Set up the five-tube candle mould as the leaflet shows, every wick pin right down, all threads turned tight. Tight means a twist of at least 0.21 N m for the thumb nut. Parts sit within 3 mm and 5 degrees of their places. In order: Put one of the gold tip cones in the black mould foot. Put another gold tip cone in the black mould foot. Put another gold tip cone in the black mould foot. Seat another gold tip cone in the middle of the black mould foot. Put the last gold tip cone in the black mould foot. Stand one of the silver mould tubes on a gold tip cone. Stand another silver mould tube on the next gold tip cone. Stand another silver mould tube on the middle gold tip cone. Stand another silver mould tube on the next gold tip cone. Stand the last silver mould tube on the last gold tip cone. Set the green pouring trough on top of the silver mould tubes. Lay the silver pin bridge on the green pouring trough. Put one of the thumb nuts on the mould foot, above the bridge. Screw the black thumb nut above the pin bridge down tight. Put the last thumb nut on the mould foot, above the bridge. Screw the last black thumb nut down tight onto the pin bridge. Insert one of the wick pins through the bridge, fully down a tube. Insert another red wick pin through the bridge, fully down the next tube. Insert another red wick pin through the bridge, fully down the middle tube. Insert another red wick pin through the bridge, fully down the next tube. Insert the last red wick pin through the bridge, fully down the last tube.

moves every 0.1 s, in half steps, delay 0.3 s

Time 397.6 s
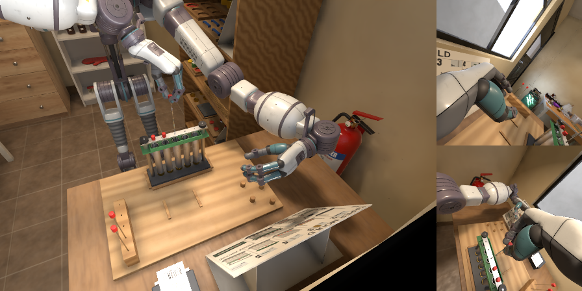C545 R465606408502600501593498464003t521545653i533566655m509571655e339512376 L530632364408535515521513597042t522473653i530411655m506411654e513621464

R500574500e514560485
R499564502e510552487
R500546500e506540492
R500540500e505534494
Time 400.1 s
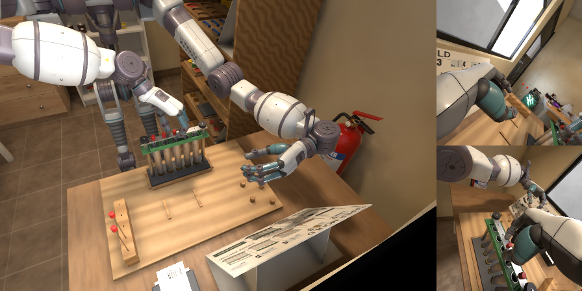C545 R465639409503600501593497463029t521533653i533583654m509582655e345539369 L529631364408535515521513597042t522473653i530411655m506411654e513621464

R485462428500484503500e463434515
R481460410502484501500e460424520
R477464399502486501500e461432521
R473472394502488501500e457466513
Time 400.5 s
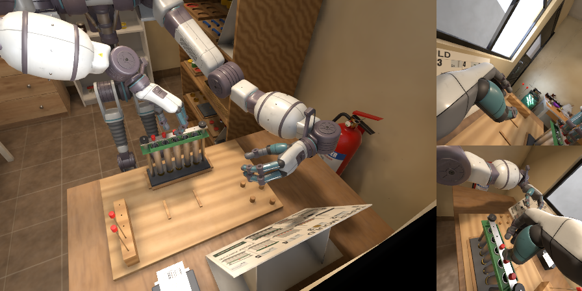C545 R464633404503600500595497469025t521536653i533582655m509580655e341532370 L530631364408535515521513597042t522473653i530411655m506411654e513621464

R469484393502490501500e450502502
R464496392500494500500
R463504394499494502500
R462508395499494502500
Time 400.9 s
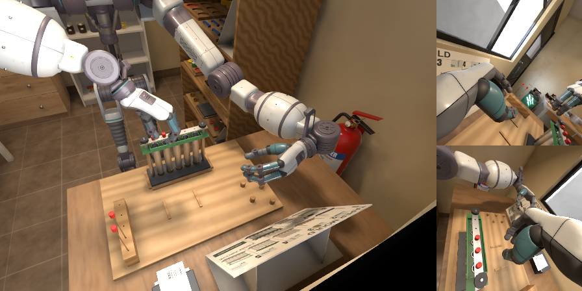C545 R460626384502600501598498479024t521536653i533580655m509580655e332519374 L530631364408535515521513597042t522473653i530411655m506411654e513621464

R459514398499494502500
R455520400500492500500
R453524404500490500500
R449530405499488502500e468566496
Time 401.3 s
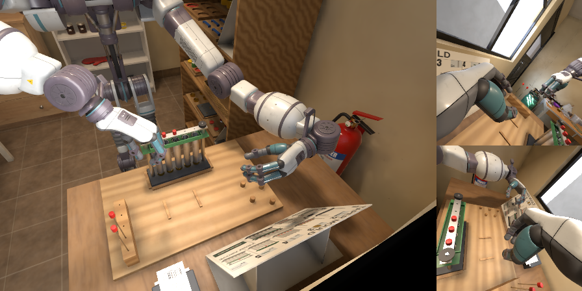C545 R452626361502600502599498484024t521536653i533580655m509580655e322525373 L529631364408535515521513597042t522473653i530411655m506411654e513621464

R448534410499486502500e478562496
R452534418499486502500e484560498
R460534437499486502500e492552497
R476524456499488502500
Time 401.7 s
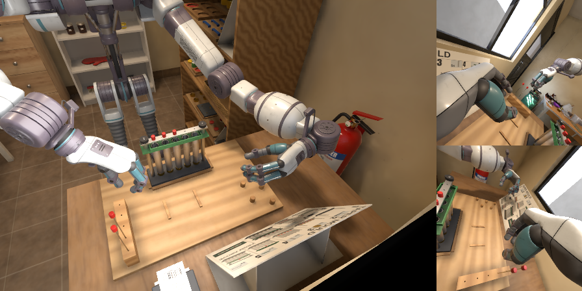C545 R442631341501600502600499491024t521536653i533580655m509580655e314541371 L529631364408535515521513597042t522473653i530411655m506411654e513621464

R489514479
hold
hold
hold
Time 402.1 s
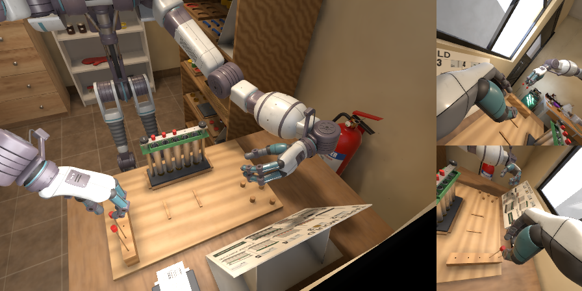C545 R434637326501600502600499502024t521536653i533580655m509580655e312551371 L529631364408535515521513597042t522473653i530411655m506411654e513621464

hold
R500502500
R501506506
R501516518498498499500
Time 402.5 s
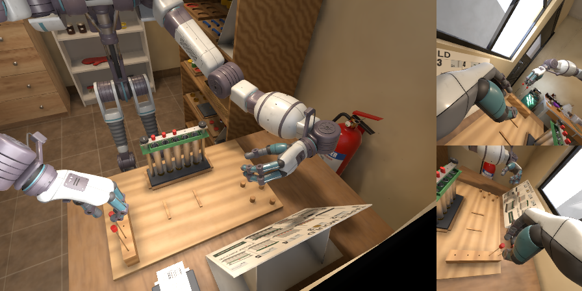C545 R433638326500600501600500502024t521536653i533580655m509580655e312552371 L530631364408535515521513597042t522473653i530411655m506411654e513621464

R500526520t500504500i500495500m500496500
R499532512t500506500i500494500m500494500
R499526502i500493500
R500514500t500505500i500493500m500494500
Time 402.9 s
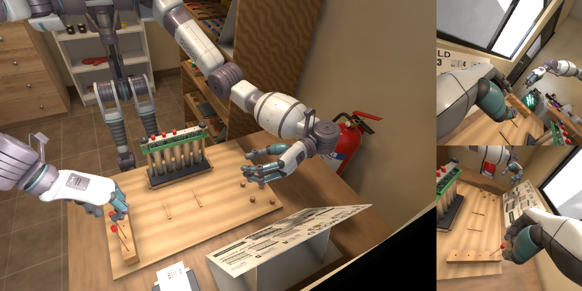C545 R434639327501600501600499502024t521536653i533580655m509580655e312552371 L530632364408535515521513597042t522473653i530411655m506411654e513621464

Rt500505500i500493500m500494500
R502498501t500505500i500493500m500494500
R502500501i500494499m500499499
R503500500t500504498i500498498m500498498
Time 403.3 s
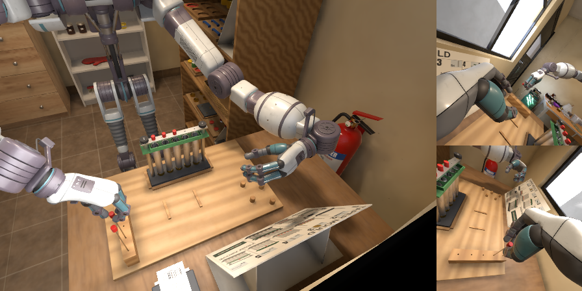C545 R433644329501600501600499503011t522542653i533573655m509574655e311555371 L529632364408535515521513597042t522473653i530411655m506411654e513621464

Rt500506498i500499499m499497498
R501500498t500504498i500500499
R501500498t500505499i499498500m500495499
Rt500504499
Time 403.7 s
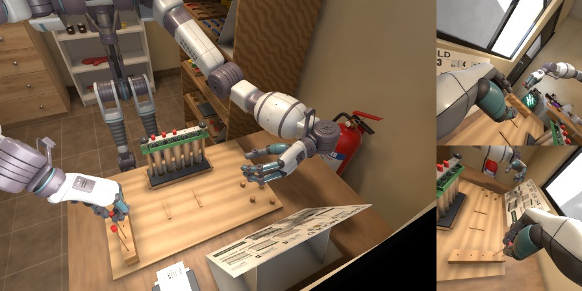C545 R434644329501600501600499503004t522544654i534566655m509571655e312555371 L530631364408535515521513597042t522473653i530411655m506411654e513621464

hold
hold
R500480500e499482502
R500460500
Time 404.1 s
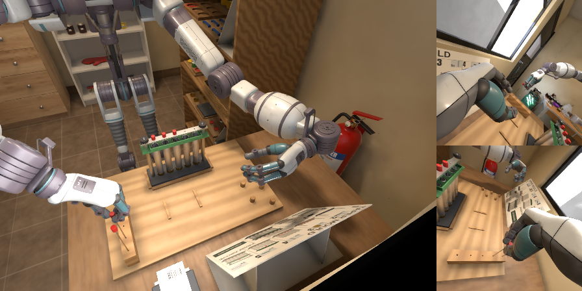C545 R434644329501600501600499503004t522544653i533567655m509570655e312555371 L530631364408535515521513597042t522473653i530411655m506411654e513621464

R500442500
R499444502
R500444500e495470504
R502448501
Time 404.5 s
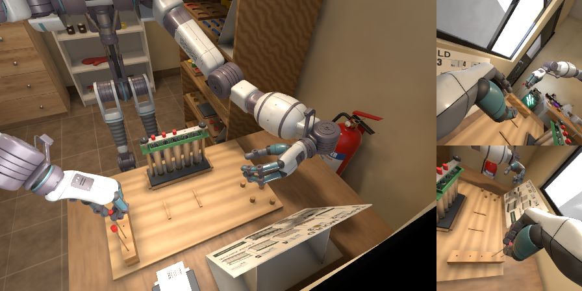C545 R434640328501600500600499503003t522544653i533567655m510570655e312552371 L530631364408535515521513597042t522473653i530411655m506411654e513621464

R507456513502504501500
R512464530502508501500
R523456553500508500500
R531446574500506500500e501440508
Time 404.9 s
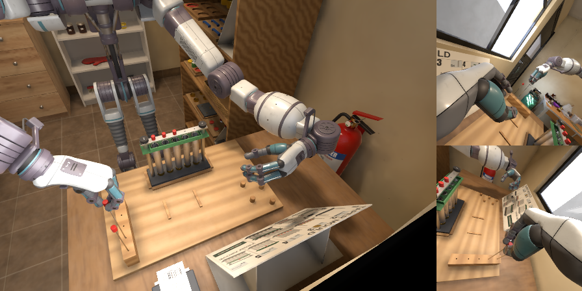C545 R434628329501600500600499503003t522544653i533567655m510570655e310547372 L529631364408535515521513597042t522473653i530411655m506411654e513621464

R537442586500506500500t500506499m499496498e508432509
R537442589502506501500t500507498e513434510
R539444588502506501500m499495498e516436512
R542444587500508500500e522432514
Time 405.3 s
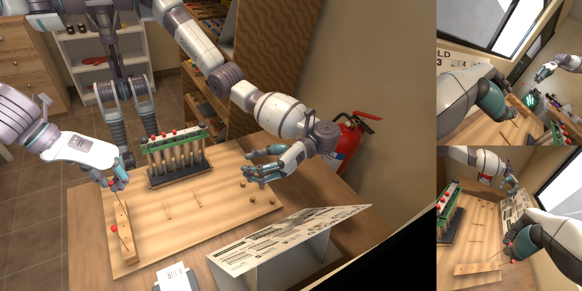C545 R438619339501600501600499498003t522544653i533567655m510570655e310538373 L529631364408535515521513597042t522473653i530411655m506411654e513621464

R542446587500510500500i500498499e528428516
R540452589502514501500e535422520
R543450591501516498500e542418524
R547452594500516500500
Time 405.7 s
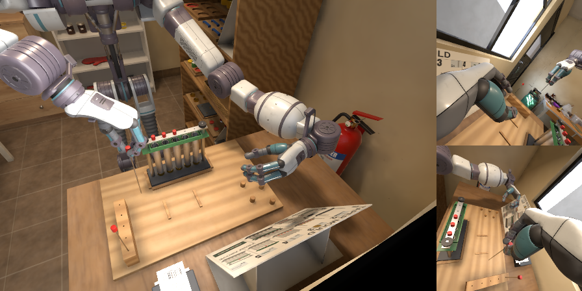C545 R447607358500600501600500492003t522545653i533567655m509570655e313523376 L530631364408535515521513597042t522473653i530411655m506411654e513621464

R548462595500514500500
R548468595500514500500e562432527
R548470595500512500500e565436530
R548472595500510500500e568440532
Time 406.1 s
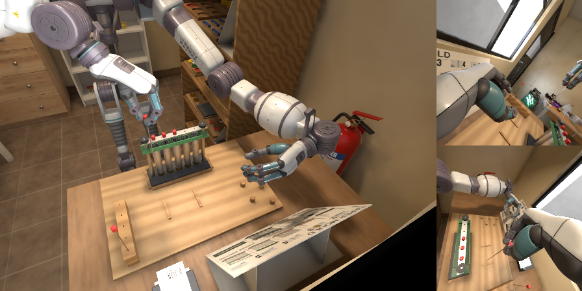C545 R456597377500600501598500481003t522545653i534566654m509570655e322506381 L530631364408535515521513597042t522473653i530411655m506411654e513621464

R548476592501510498500e568448532
R544482587503510500500e568458530
R535488567500510500500e555468524
R521496541500510500500e539480518
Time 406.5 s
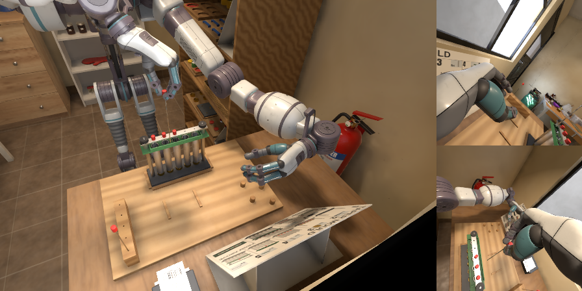C545 R466590397500600501596500472003t522545653i534566654m509570655e336492387 L530631364408535515521513597042t522473653i530411655m506411654e513621464

R509500517
hold
R498500499t499504499i500499500m500496498
hold
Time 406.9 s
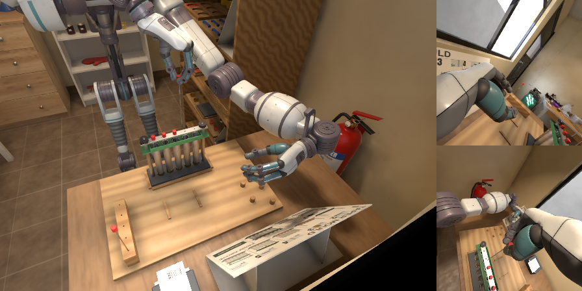C545 R473588411499600501594501465002t522545653i534566654m509570655e348485392 L530632364408535515521513597042t522473653i530411655m506411654e513622464

hold
R502500501500502500500
R502504501498502499500
R499512502498500496500
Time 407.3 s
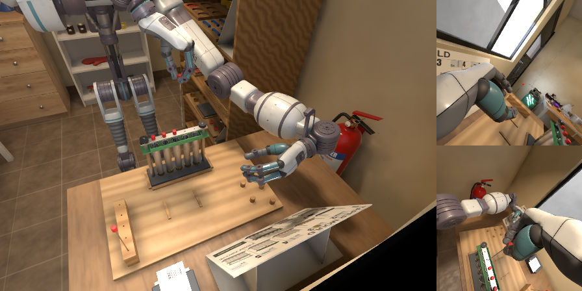C545 R474588412500600501593501464003t522545653i534566655m509570655e348485392 L529631364408535515521513597042t522473653i530411655m506411654e513622464

R498518503
R499516502498500496500
R502510501
R500506500
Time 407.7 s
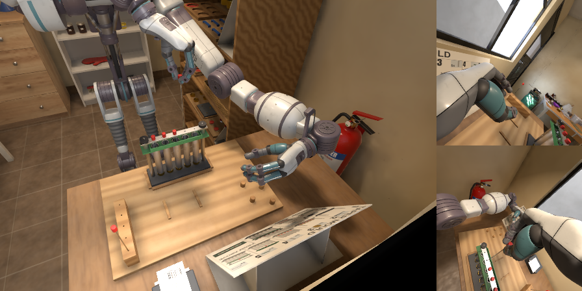C545 R474589412501600501593499464003t522545653i534566655m509570655e349485392 L530631364408535515521513597042t522473653i530411655m506411654e513622464

hold
hold
hold
R499500502
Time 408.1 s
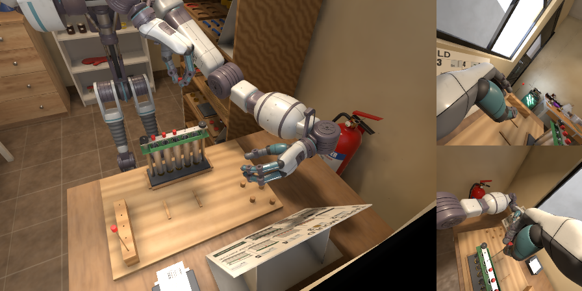C545 R474591412503600500593497464003t522545653i534566655m509570655e349487391 L530631364408535515521513597042t522473653i530411655m506411654e513622464

R498502503
R498502503
R499504502
R500506500
R500506500
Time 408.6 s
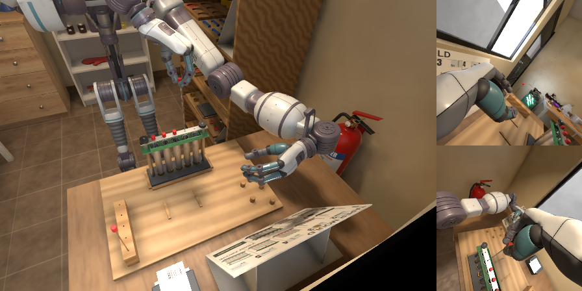C545 R473592413503600500593497464003t522545653i534566655m509570655e349487391 L530631364408535515521513597042t522473653i530411655m506411654e513622464

R500506500
R502506501
R500506500
R500502500e500496503
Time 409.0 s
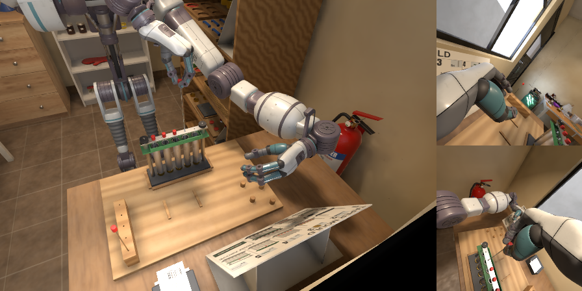C545 R473593413503600500593497464003t522545653i534566655m509570655e349487390 L530632364408535515521513597042t522473653i530411655m506411654e513622464

Re502496504
hold
hold
hold
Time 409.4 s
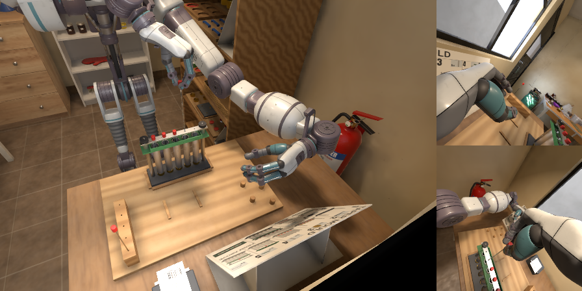C545 R473593413503600500593497464003t522545653i534566655m509570655e350488390 L530631364408535515521513597042t522473653i530411655m506411654e513621464

R501518498
R501540498
R501564496503500500500e521540476
R502578494504500501500t498505498e523548473
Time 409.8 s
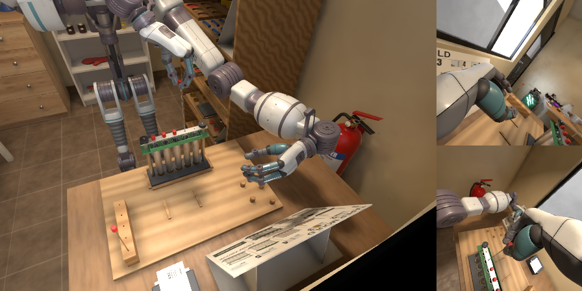C545 R474594413503600500593497464003t522545653i534566655m509570655e350488390 L530631364408535515521513597042t522473653i530411655m506411654e513621464

R502588497e527560468
R502588497e526568467
R500590500t499506499e522576464
R500586500e520576467
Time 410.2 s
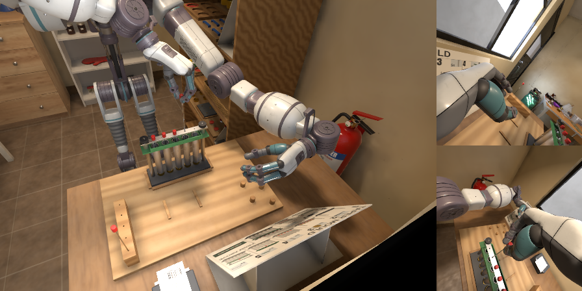C545 R474608412502600502593499464003t521545653i534566655m509570655e354495386 L530632364408535515521513597042t522473653i530411655m506411654e513621464

R498574499t499507498e517566475
R500562500m500495498e513556480
R500548500e509544484
R500542500
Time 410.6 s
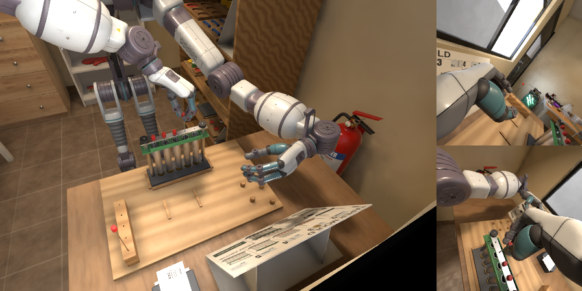C545 R474626412502600502593499463003t521545653i534566655m509570655e359510379 L530631364408535515521513597042t522473653i530411655m506411654e513621464

R500534500
R500530500
R499518502
hold
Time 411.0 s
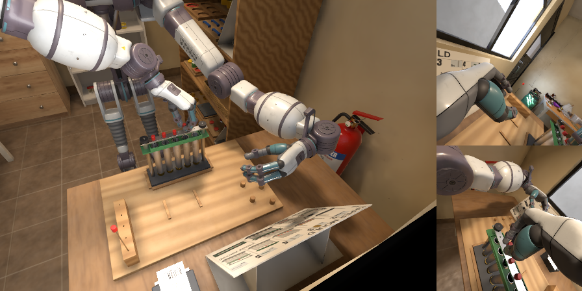C545 R474637412502600502593499463003t521545653i534566655m509570655e361520375 L530631364408535515521513597042t522473653i530411655m506411654e513621464

hold
R500504500
hold
hold
hold
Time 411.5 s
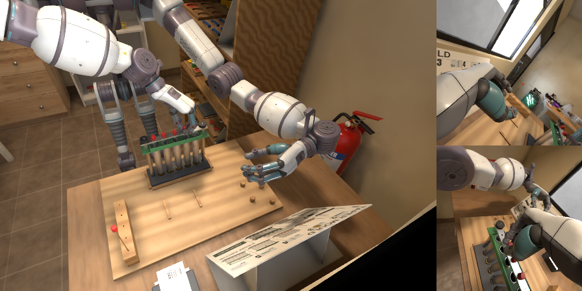C545 R474639412502600502593499463003t521545653i534566655m509570655e362524374 L529631364408535515521513597042t522473653i530411655m506411654e513621464

hold
Rt500503499m500497499
Rt500501500m500499500
Rt500499500i500501500m500501500
hold
Rt500499500i500502500m500502500
Rt500498500i500502500m500502500
Rt500494500i500507500m500506500
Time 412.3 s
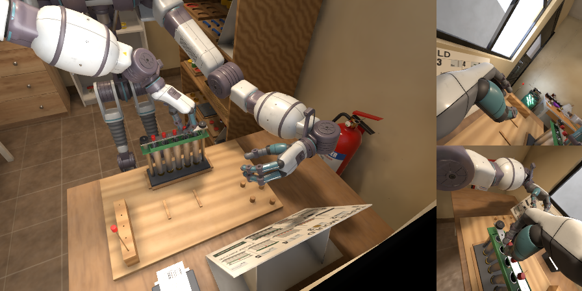C545 R474639412502600502593499463004t521544653i534566655m509571655e362524374 L529632364408535515521513597042t522473653i530411655m506411654e513621464

Rt500490500i501514500m500509500
Rt500489500i500514500m500509500
Rt500491500i499512500m500503500
Rt500499500m500499500
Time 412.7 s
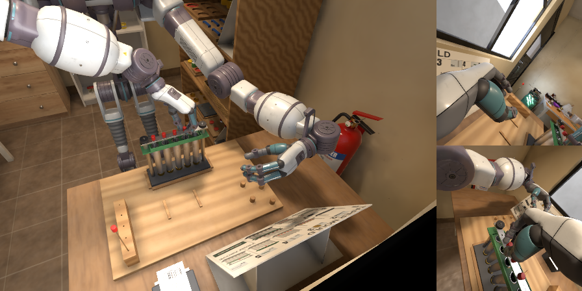C545 R474639412502600502593499463010t521542653i534570654m509575655e362524374 L529631364408535515521513597042t522473653i530411655m506411654e513621464

Rt500504501
Ri500501501
Rt500504500i501499501m500499500
Ri501498501
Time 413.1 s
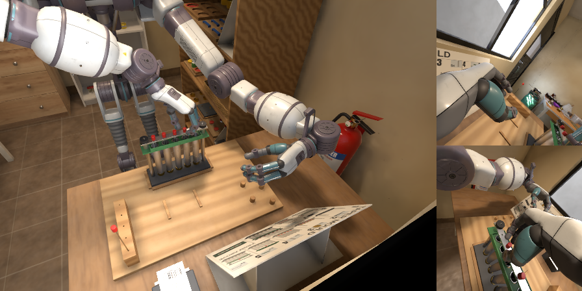C545 R474640412502600502593499463028t521533653i533583654m509579655e362525374 L529631364408535515521513597042t522473653i530411655m506411654e513621464

Ri501498501
R499494502t500498500i500499500m500502500
R499478502502504501500
R497464490500512500500i500499499e493466510
R494458475499524502500
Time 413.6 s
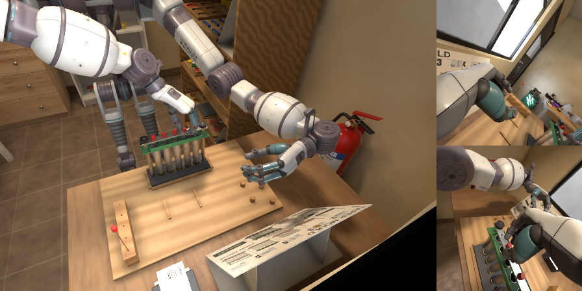C545 R474639412502600502593498463022t522538653i534582655m509578655e362525374 L529631364408535515521513597042t522473653i530411655m506411654e513621464

R486464459499534502500i500499500
R480472444500536500500
R477480432500536500500e473486499
R474482422499536502500e476484502
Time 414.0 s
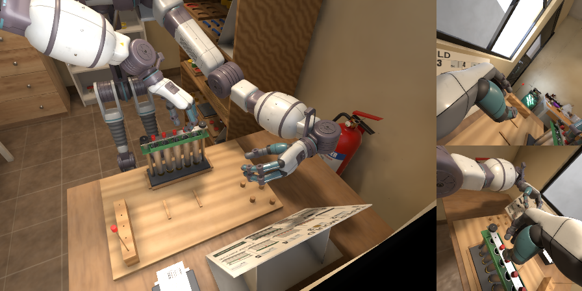C545 R473632409502600502588499452024t521536653i534581654m509580655e360519376 L530631364408535515521513597042t522473653i530411655m506411654e513621464

R474486419499536502500e476488502
R472486418499538502500e474492501
R471488420499538502500e480494500
R471492422499536502500e483496499
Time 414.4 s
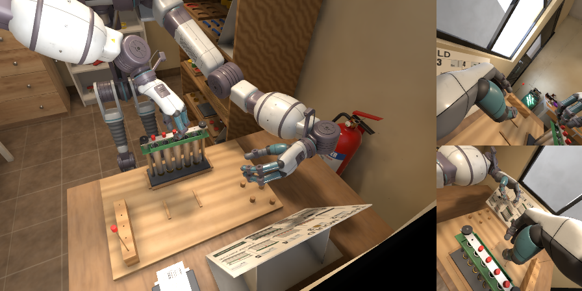C545 R467628394502600501572499431024t521536653i534580655m509580655e354517375 L529632364408535515521513597042t522473653i530411655m506411654e513621464

R473494424499536502500e490498500
R474492425499536502500e492496501
R472496428499536502500e493500500
R471500430499536502500e496504499
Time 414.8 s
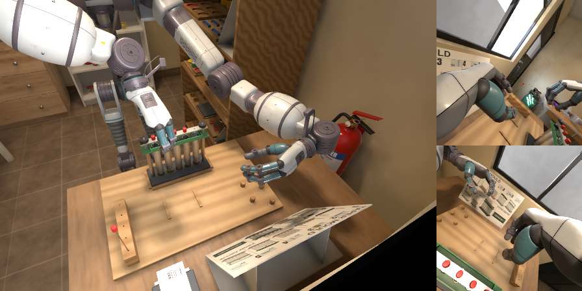C545 R461626377502600501551500414024t521536653i534580655m509580655e349516375 L529632364408535515521513597042t522473653i530411655m506411654e513621464

R470502427499536502500e497506498
R467508424499536502500e498508496
R464518422502536501500e498516493
R463520416500536500500e498518493
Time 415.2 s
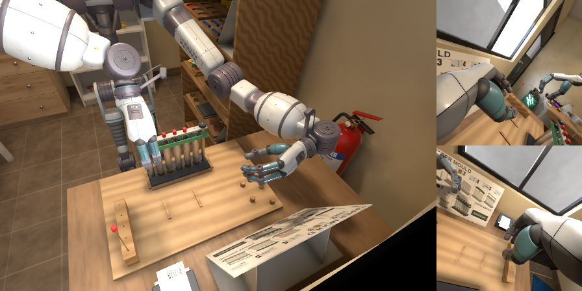C545 R455625362501600501526500403024t521536653i534580655m509580655e347516375 L530631364408535515521513597042t522473653i530411655m506411654e513621464

R460522414499536502500e496528492
R456530413499536502500e486558482
R456534413499536502500e486562482
R456538413499536502500e498550486
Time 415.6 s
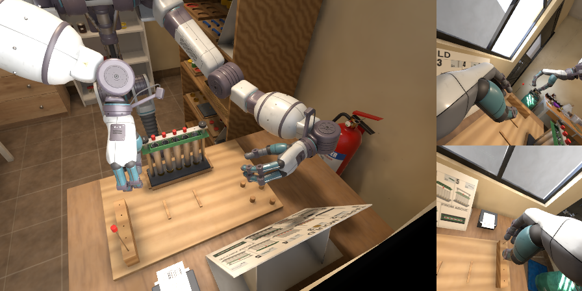C545 R448628344501600501500501400024t521536653i534580655m509580655e346519374 L530631364408535515521513597042t522473653i530411655m506411654e513621464

R466530426499532502500e508530493
R476526449500526500500e511524496
R486520472497516500500
R494508488497506500500
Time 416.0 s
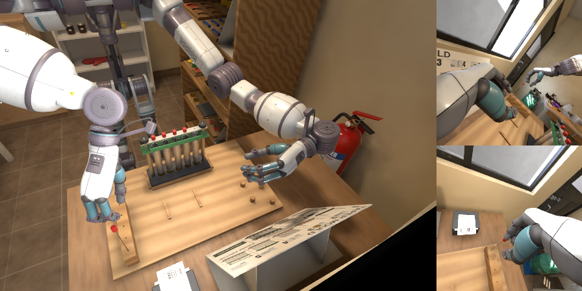C545 R438635326500600502473502404024t521536653i534580655m509580655e343530371 L529631364408535515521513597042t522473653i530411655m506411654e513621464

hold
hold
hold
R512508497
